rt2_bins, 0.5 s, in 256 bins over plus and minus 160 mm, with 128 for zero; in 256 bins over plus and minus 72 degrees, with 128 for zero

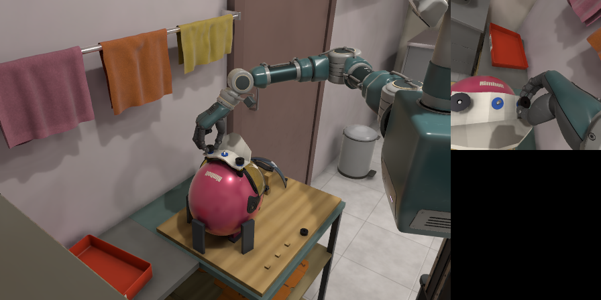R 543 -322 1084, 1 0 -100, 81 58 0, 18, tips 17 31 124, 24 63 124, 6 66 125, -10 41 57, -22 41 51. Base. Camera 308 642 1639, 17 -85 -50, -98 -19 0

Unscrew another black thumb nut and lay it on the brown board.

0 130 127 128 127 128 218 245 127 128 128 128 128 128 128 128 128 127 129 127 128 129 127 128 128 128
